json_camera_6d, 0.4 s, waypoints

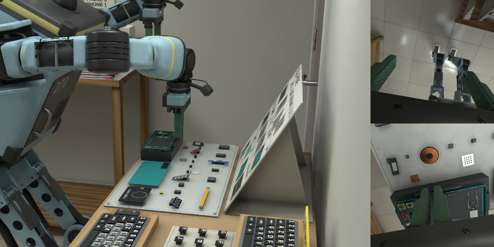R -18 26 1612, -1 96 29, -18 28 -94, 8. L -107 -265 1898, -1 96 29, -17 29 -94, 110. Base. Camera 1405, 1 -96 -29
{"right": {"position": [-0.018, 0.026, 1.612], "rotation": [0.983, 0.061, -0.174, -0.184, 0.281, -0.942], "gripper": 0.008}, "left": {"position": [-0.107, -0.265, 1.898], "rotation": [0.985, 0.064, -0.161, -0.173, 0.285, -0.943], "gripper": 0.110}, "base": [0.000, 0.000, 0.000]}

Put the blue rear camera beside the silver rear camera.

{"right": {"position": [-0.033, 0.019, 1.648], "rotation": [0.983, 0.063, -0.173, -0.184, 0.283, -0.941], "gripper": 0.005}, "left": {"position": [-0.107, -0.266, 1.898], "rotation": [0.985, 0.064, -0.161, -0.173, 0.285, -0.943], "gripper": 0.110}, "base": [0.000, 0.000, 0.000]}
